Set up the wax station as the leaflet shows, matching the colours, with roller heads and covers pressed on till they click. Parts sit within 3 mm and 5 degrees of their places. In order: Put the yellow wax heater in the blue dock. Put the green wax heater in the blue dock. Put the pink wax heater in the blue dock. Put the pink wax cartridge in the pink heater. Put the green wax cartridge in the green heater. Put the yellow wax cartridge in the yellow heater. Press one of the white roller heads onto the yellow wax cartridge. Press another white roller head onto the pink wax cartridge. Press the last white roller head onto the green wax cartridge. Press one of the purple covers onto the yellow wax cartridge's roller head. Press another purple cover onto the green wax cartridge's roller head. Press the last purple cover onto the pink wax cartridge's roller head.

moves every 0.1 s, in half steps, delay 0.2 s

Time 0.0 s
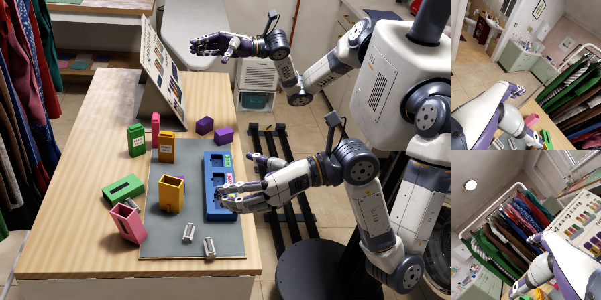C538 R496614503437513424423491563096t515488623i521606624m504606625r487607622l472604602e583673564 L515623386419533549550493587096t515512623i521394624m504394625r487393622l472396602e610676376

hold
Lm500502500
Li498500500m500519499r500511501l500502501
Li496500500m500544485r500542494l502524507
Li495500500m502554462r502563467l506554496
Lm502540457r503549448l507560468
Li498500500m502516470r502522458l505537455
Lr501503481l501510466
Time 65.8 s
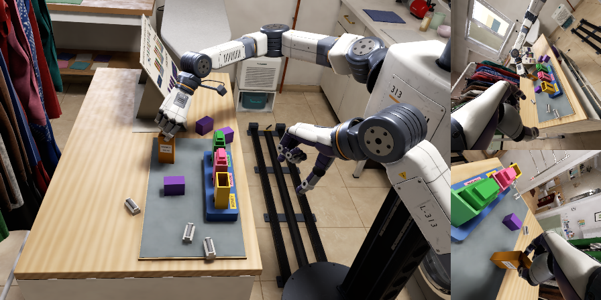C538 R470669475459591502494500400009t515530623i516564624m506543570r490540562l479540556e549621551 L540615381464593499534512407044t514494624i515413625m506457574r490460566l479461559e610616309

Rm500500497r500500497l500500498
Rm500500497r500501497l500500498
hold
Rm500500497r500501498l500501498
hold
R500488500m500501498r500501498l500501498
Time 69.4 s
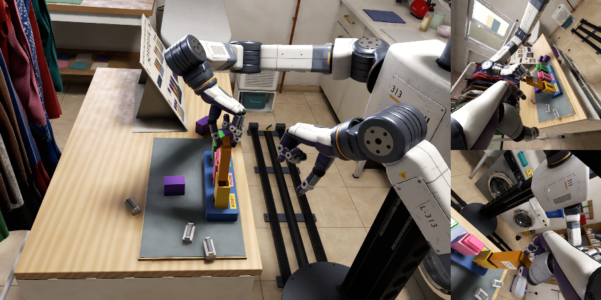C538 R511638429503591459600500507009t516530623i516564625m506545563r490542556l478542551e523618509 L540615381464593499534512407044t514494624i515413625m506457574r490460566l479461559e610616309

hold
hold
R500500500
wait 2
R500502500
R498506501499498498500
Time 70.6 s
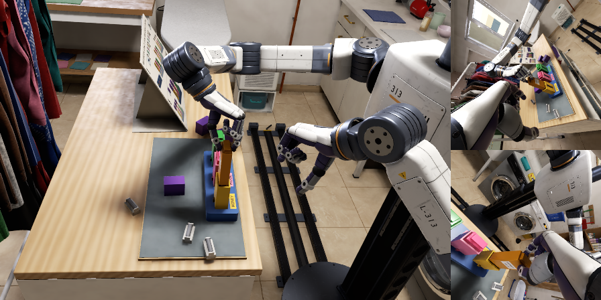C538 R511641429504591459600499509009t516530623i516564625m506545563r490542556l478542551e523619509 L540615381464593499534512407044t514494624i515413625m506457574r490460566l479461559e610616309

R500512500
R500512500
R500510500
hold
hold
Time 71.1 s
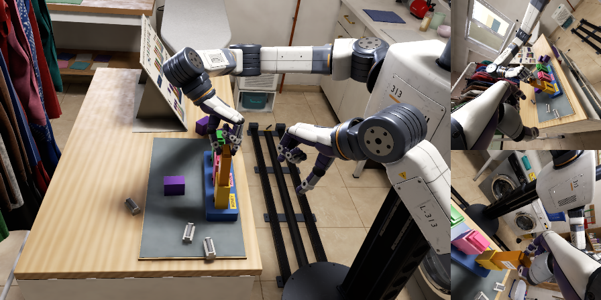C538 R511644429504591459600499509009t516530623i516564625m506545563r490542556l478542551e523621509 L540615381464593499534512407044t514494624i515413625m506457574r490460566l479461559e610616309

hold
R500524500
R500552500
R501574502e509528511
R501574502498500501500e509526511
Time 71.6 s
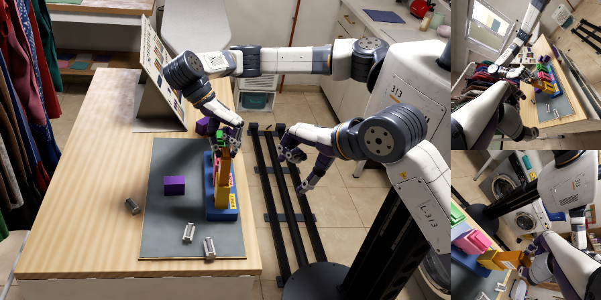C538 R511651429505591459600499509009t516530623i516564625m506545563r490542556l478542551e524623509 L540615381464593499534512407044t514494624i515413625m506457574r490460566l479461559e610616309

R501566502e509522509
R500550500
R500530500
hold
hold
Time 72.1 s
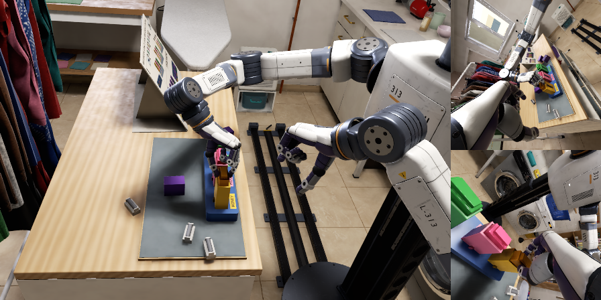C538 R511663429504591458600499509009t516530623i516564625m506545563r490542556l478542551e526628511 L540615381464593499534512407044t514494624i515413625m506457574r490460566l479461559e610616309

hold
Rt501507498i501492498
Rt501500500i500499500
Rt500498500i500502500
Rt500497500i500503500
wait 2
Rt500498500i500501500m500499505r500498503l501498502
Rt500498501i500502500m500498507r500498506l501498506
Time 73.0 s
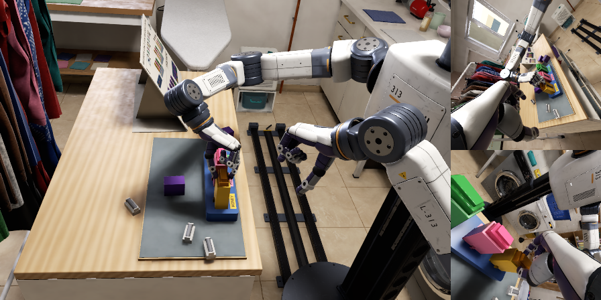C538 R511663429504591458600500509014t516526623i516568625m506544563r490542556l478541551e526628511 L540615381464593499534512407044t514494624i515413625m506457574r490460566l479461559e610616309

Rt499498501i499502500m500499507r500500505
R499492503m500500506r500500503l500499503
R500480504t500499500m500501504r500500502l500500502
R500466509m500500502r500500502l500500502
R500456513m500501501r500500502
